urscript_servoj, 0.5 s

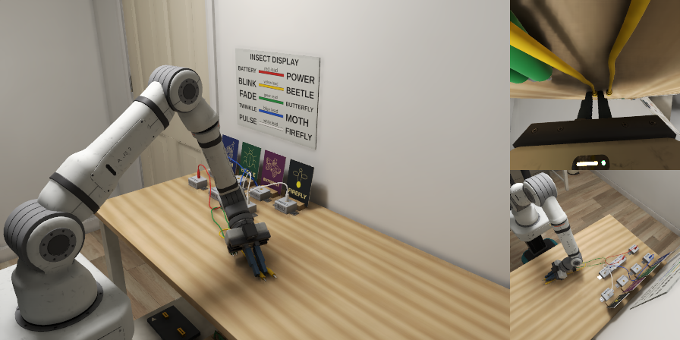R joints -3 50 109 -57 67 -21, 488 -153 835, -30 -78 -54, 93 -36 -1, 9. Torso joints 492. Base. Camera -136 -766 1465, 65 66 -37, 71 -71 -1
servoj([-0.0442, 0.8749, 1.9079, -0.9877, 1.1704, -0.3625])
rq_move(233)
set_torso([0.492])
set_base([0.000, 0.000, 0.0000])

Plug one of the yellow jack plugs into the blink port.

servoj([-0.0841, 0.7290, 1.8480, -0.7823, 1.2224, -0.5206])
rq_move(254)
